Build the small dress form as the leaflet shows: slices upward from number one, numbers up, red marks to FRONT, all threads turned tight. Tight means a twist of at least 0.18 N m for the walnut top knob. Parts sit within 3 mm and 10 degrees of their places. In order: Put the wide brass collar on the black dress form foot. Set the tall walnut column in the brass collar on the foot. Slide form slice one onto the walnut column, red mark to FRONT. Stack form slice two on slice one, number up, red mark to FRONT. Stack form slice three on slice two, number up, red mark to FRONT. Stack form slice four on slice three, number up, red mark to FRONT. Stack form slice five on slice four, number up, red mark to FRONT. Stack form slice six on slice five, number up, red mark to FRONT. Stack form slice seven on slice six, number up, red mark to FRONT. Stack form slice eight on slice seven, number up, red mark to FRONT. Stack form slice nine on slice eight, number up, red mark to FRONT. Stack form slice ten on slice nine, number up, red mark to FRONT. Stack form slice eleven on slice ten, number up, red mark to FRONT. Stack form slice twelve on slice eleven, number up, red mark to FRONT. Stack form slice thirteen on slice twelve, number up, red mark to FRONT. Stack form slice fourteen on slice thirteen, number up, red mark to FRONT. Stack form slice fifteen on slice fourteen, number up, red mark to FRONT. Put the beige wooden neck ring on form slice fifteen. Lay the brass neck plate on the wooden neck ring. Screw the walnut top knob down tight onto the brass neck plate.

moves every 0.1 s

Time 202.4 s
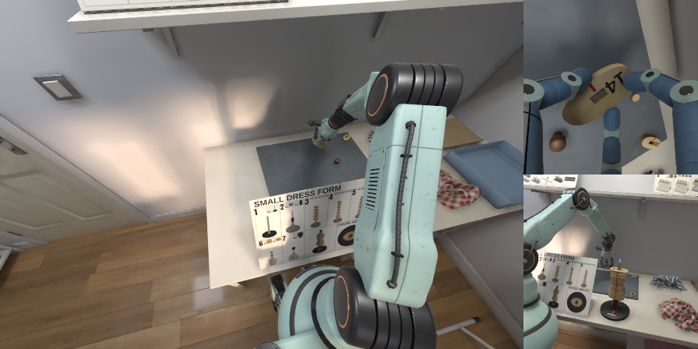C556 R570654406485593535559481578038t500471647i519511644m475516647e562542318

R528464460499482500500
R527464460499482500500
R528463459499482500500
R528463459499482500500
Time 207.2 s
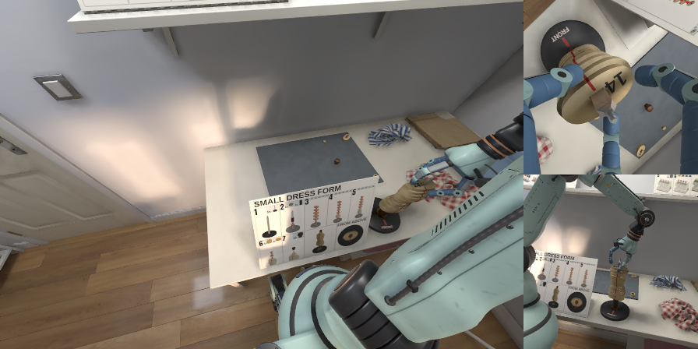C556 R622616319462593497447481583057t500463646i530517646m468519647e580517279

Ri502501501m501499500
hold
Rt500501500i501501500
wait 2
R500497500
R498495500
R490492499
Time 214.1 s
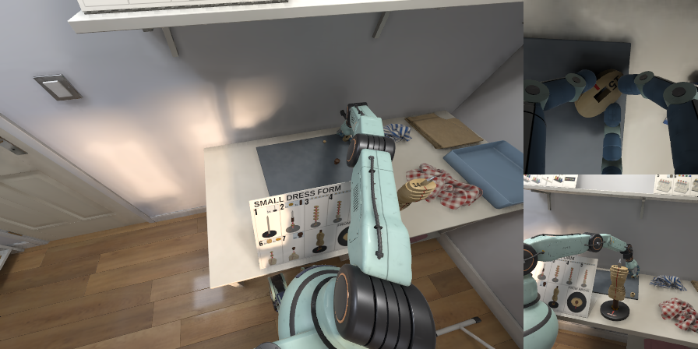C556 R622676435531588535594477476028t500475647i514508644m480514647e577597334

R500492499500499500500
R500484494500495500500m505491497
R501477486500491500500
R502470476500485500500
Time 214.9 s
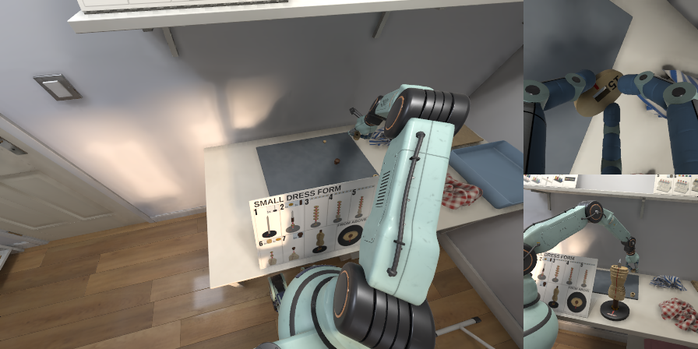C556 R622654416514588545595476517028t500475647i514508644m480513647e580554321

R503464457499472501500
R503463456499471501500
R502463455499471500500
R502463456499471500500
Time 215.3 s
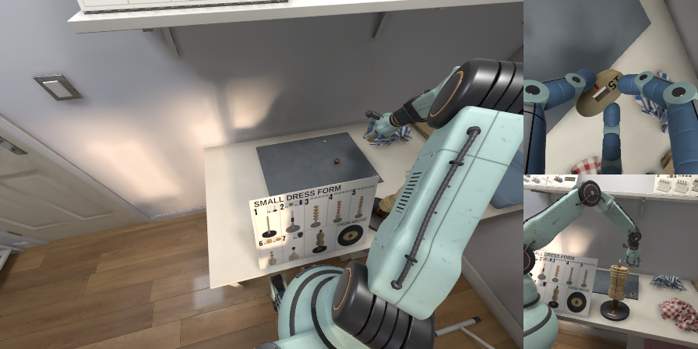C556 R623638397495588547580475554028t500475647i514508644m480513647e582538307

R503462456499471501500
R503462455499471501500
R503463455499471501500
R503463455498471501500
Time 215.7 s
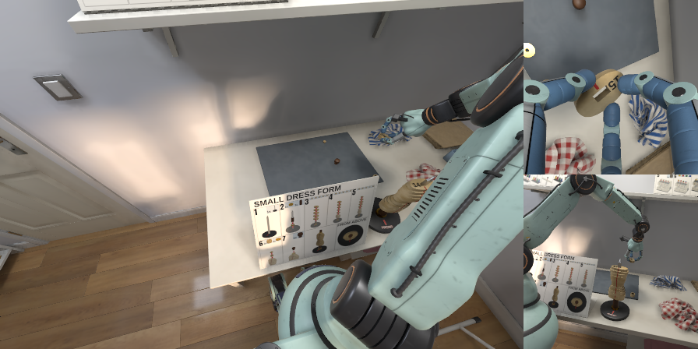C556 R624621378476588541551475583028t500475647i514508644m480513647e584528295

R503463456498471500500
R503462455499471500500
R504463454499471501500
R504468454498471501500
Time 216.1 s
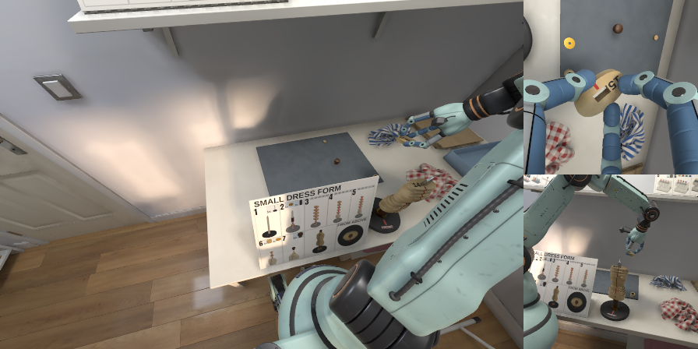C556 R624605358462588528513475596028t500475647i514508644m480513647e585523287

R504473453498471500500
R504482453498471500500
R504489453498472501500
R504495456499475501500
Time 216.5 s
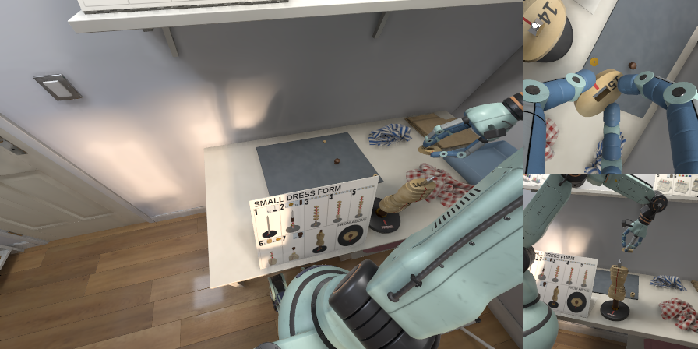C556 R626597337454588509472476593028t500475647i514508644m480513647e585521282

R504499461499478500500
R503500472499483500500
R502500483498489501500
R501500492
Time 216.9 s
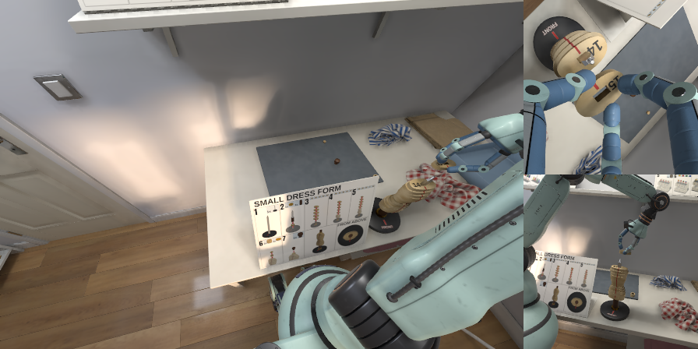C556 R627596324453588497450476583028t500475647i514508644m480513647e585520280

hold
hold
hold
R498502498
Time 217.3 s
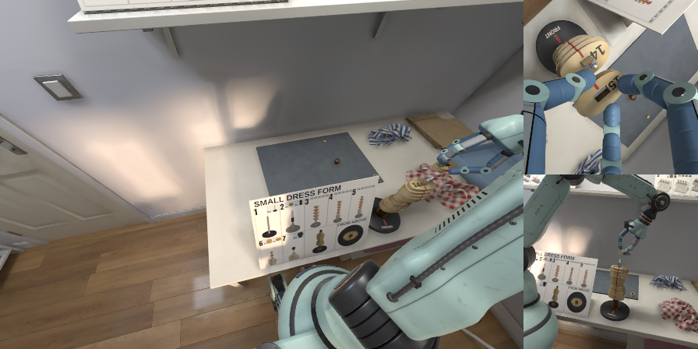C556 R627596324453588496449476583028t500475647i514508644m480513647e585520280

R495504495499500500500
R492505492
R491506491498501500500t500507498m505492498
R494507493
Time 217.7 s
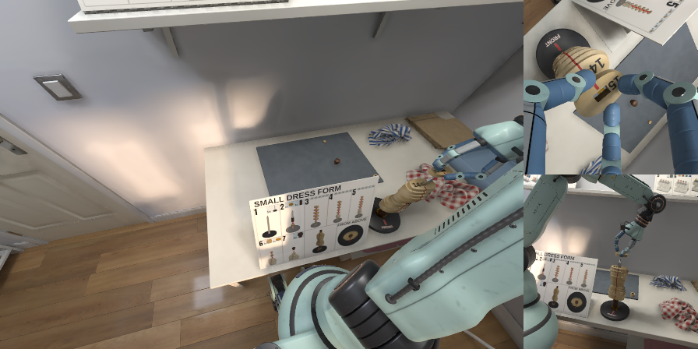C556 R623599320453588495450478584028t500475647i514508644m479513647e583518279

R497508497
R499509499
R500509500
R500510500
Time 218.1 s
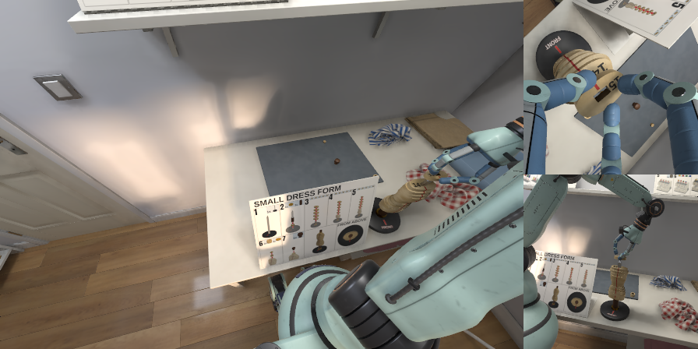C556 R623603320453588494450478584028t500476647i514508644m479513648e583518279

R500511500
R501512500
R501513500
R500514500
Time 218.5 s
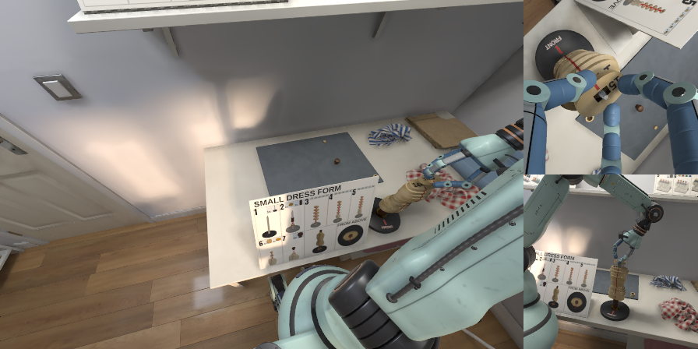C556 R623608320453588494450478584028t500476647i514508644m479513648e584519280

R500515500
R500511500
R500507500t500505498m504494498
Rt500502499m501498499
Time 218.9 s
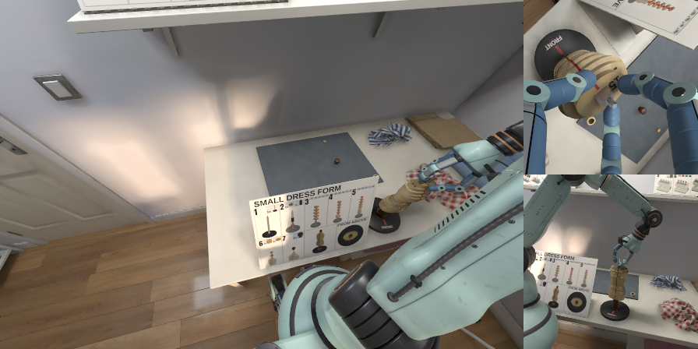C556 R623613320453588494450478584028t500476647i514508644m479514648e585520281

R500501500t500499500i501501500m499501500
Rt500497500i503502500m497502500
Rt500495500i505503500m496502500
Rt500491499i510506501m493503499
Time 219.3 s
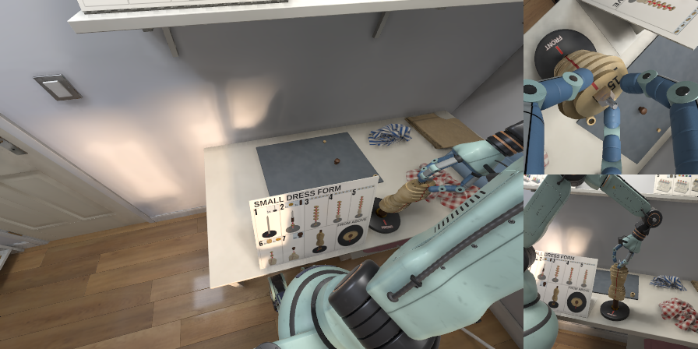C556 R623613320453588494450478584036t500471647i517510644m475516648e585521281

Rt500495500i510506502m495502499
Ri508505502m497501499
Ri505503502m499499500
Rm500499500
hold
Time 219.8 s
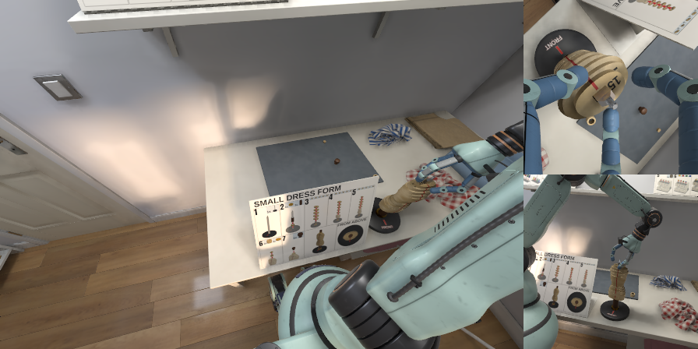C556 R623613320453588494450478584048t500467647i527515646m471517647e585520281

hold
R499498500
R497495500
R491492500500500498500
R482490499500500497500
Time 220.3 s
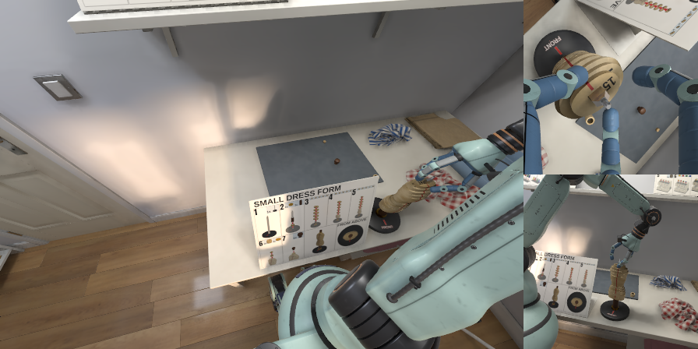C556 R621611320454588494450479584049t500467647i527516647m472516647e583519280

R471489498501500496500
R463490498501500495500
R462493501501499495500
R466498506501499494500t500506500i495497500m505497500
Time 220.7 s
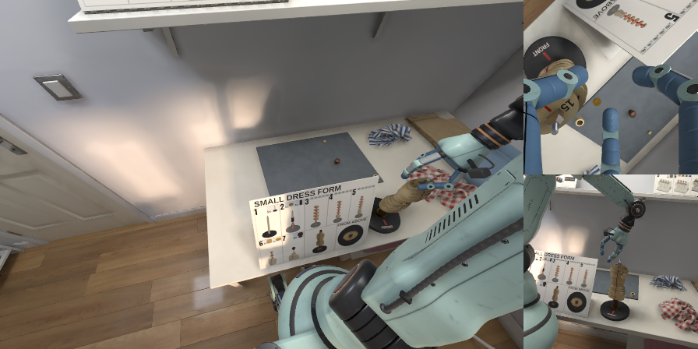C556 R607607319460592495448482583049t500467647i527516647m472516647e569512274

R478506517501498494500
R490513528501497494500t500506500m505497500
R503520539501496494500t500504499i496498499m504498499
R511525544501495494500t500501500i499500500m502499500
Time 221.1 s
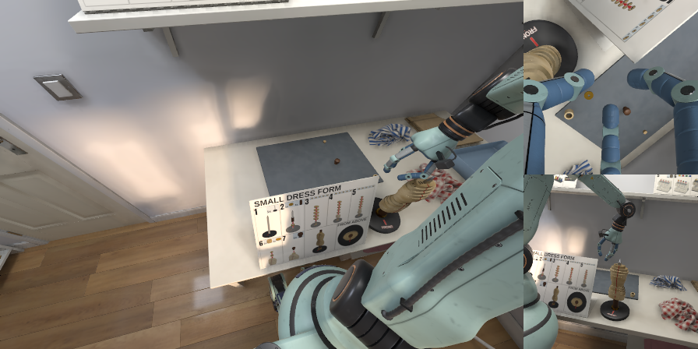C556 R602612330470595495443486581036t500474647i522513647m477513647e567513278

R516530543501495494500
R519534539502495494500
R523538532503495494500
R526541526503495494500
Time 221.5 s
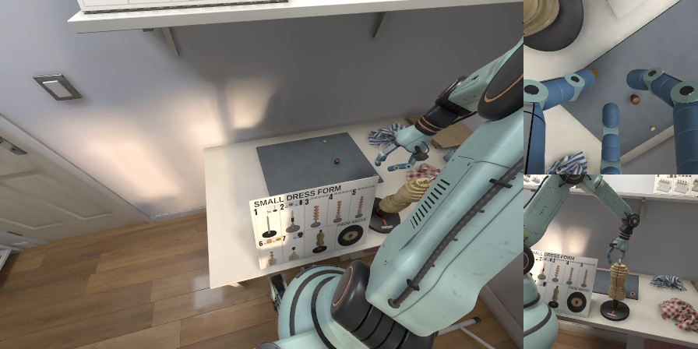C556 R610627347478597494435490576035t500474647i522513647m478513647e575523292

R527543523502495494500
R528546523502495493500
R528547522503495493500
R528545520503495493500
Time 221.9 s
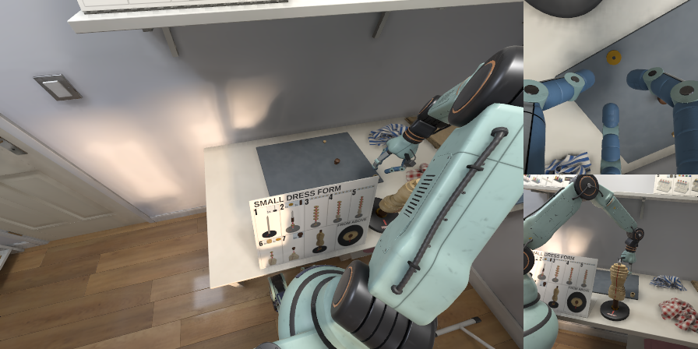C556 R622646357487599495429494570035t500474647i522513647m478513647e584535303

R527542517503495493500
R525538515503495494500
R522532511503495494500
R519526507503496495500
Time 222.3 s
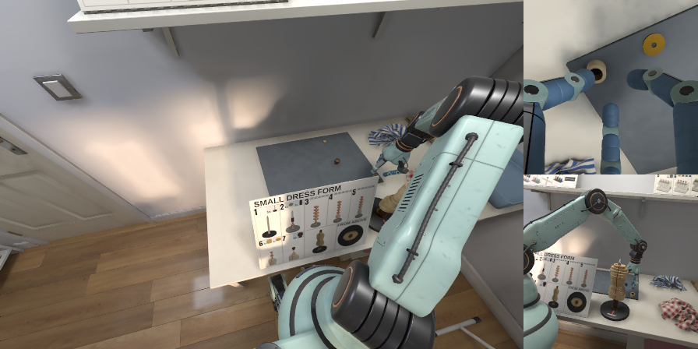C556 R632663363496600498423498564035t500474647i522513647m478513647e590547311

R513517504502498496500
R507510502501499497500
R503505501
hold
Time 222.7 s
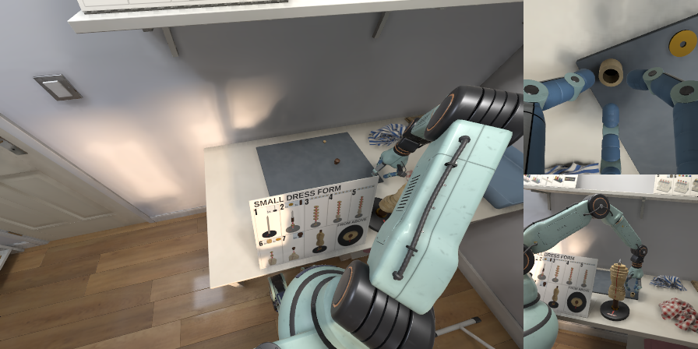C556 R636668365500600500422500563035t500474647i522513647m478513647e592551312

hold
hold
R500504499
R500508499
R500513500
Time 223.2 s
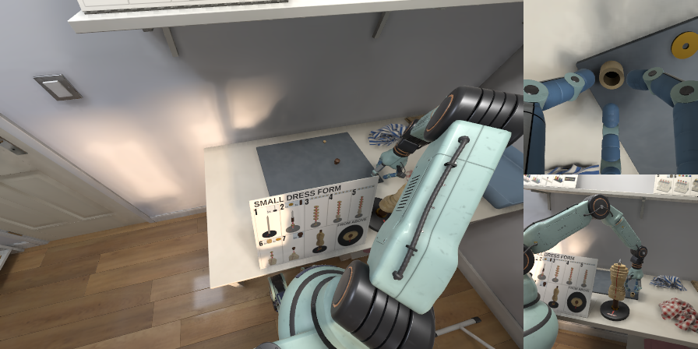C556 R636670365500600500422500563035t500474647i522513647m478513647e593552313

R500516500
R500514500
R500510500t500507500i495497500m506497500
R500506500t500513500i490494500m511494500
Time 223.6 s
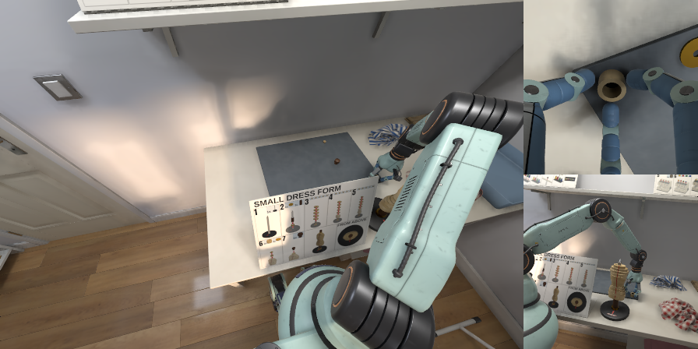C556 R636675365500600500422500563033t500475647i521513647m479512647e594555314

R500504500t500513500i489493500m511494500
Rt500502499i498498499m503498499
Rt500504496i494496495m506496495
Rt500506495i491495493m509494493
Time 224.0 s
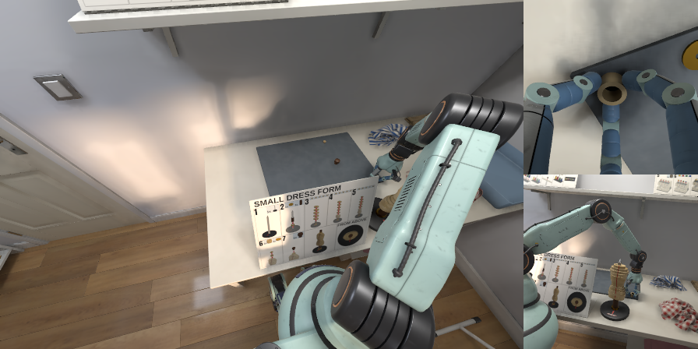C556 R636676365500600500422500563024t500481647i518510647m483510648e594556314

Ri491495495m508495495
Rt500506497i492496496
hold
R500500500
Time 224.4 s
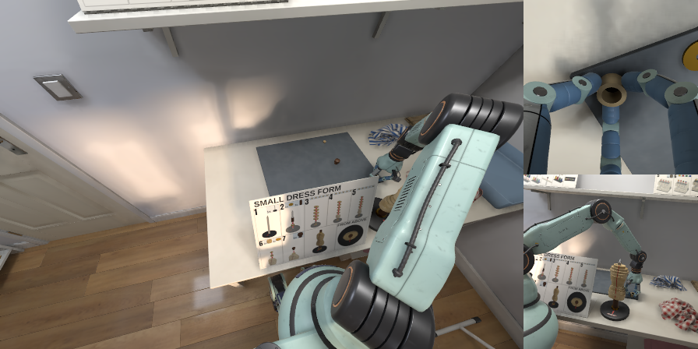C556 R636676365500600500422500563023t500481646i518510646m483510646e594556314

hold
hold
R500496500
R500491499
R499481497
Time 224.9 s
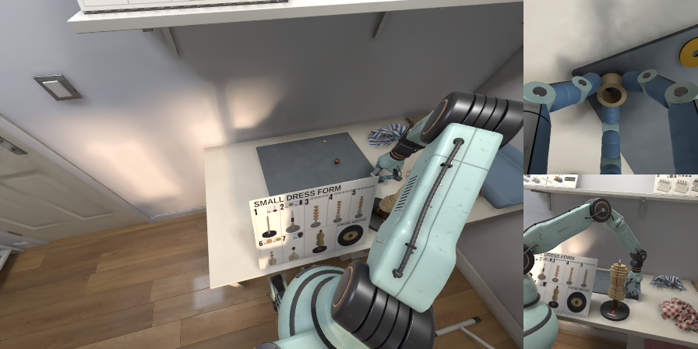C556 R636675365500600500422500563023t500481646i518510646m483510646e594555314

R498472494
R497460491500501500500
R496452488500502500500
R495447485500502500500
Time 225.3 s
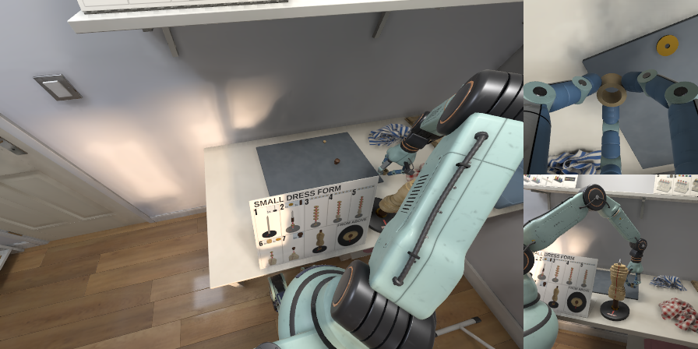C556 R635656360501600500423500564023t500481646i518510646m483510646e589543308

R495444483499502501500
R495444483499502501500
R495445483500502500500
R494445483500502500500
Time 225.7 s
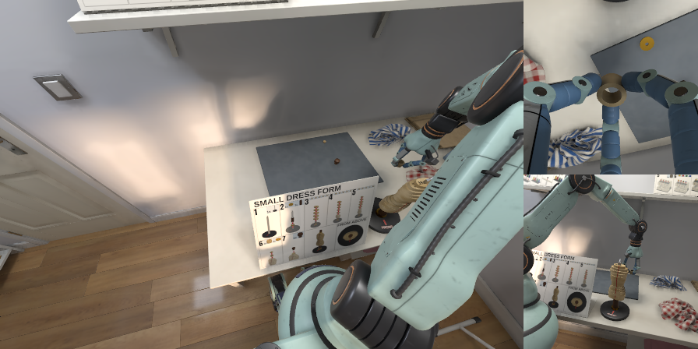C556 R632631353501600501425500566023t500481646i518510646m483510646e582528296

R495445483499502501500
R495444483499503501500
R495445482499503500500
R494452479499502500500
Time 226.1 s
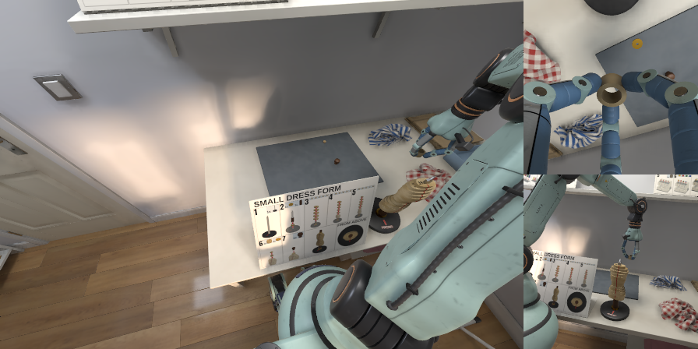C556 R630607345501600500428500569023t500481646i518510646m483510646e574519285

R492460475499502500500
R490474468499502501500
R489484463500502501500i491497497
R489493463500502500500
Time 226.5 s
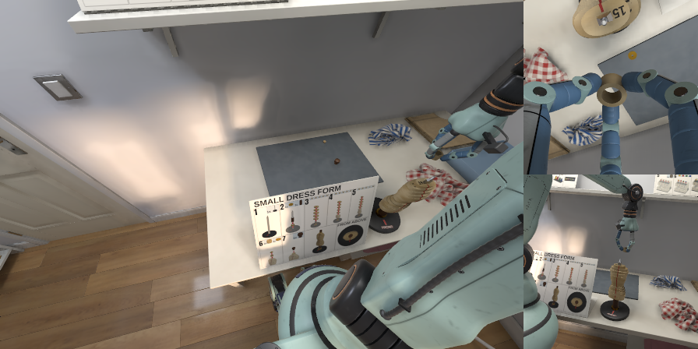C556 R626597331500600501430499571023t500482646i517510646m483510646e566512274

R490498466499502500500
R492500475
R495501484
R498501493
